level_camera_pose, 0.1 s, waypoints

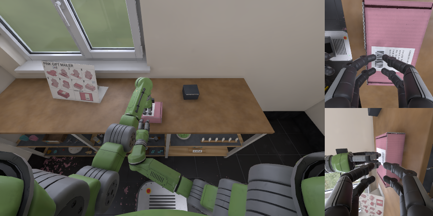R -106 692 376, 4 31 95, -1 95 -31, 19, tips 18 -17 146, 18 17 147, -18 17 147, -18 -17 147. L -98 718 486, 0 100 1, 3 -1 100, 12, tips 19 14 147, 18 -14 146, -18 -14 147, -18 14 146. Base. Head 0 54. Camera 1622, 0 81 58, 100 0 0
R473673344504531595499595469019t500500500i500500500m500500500r500500500 L475679371500600501503499600012t500500500i500500500m500500500r500500500 B500500500 E500500

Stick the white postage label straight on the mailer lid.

Ri500501500 L475681371500600500503500600012t500500499r500501501 E503500
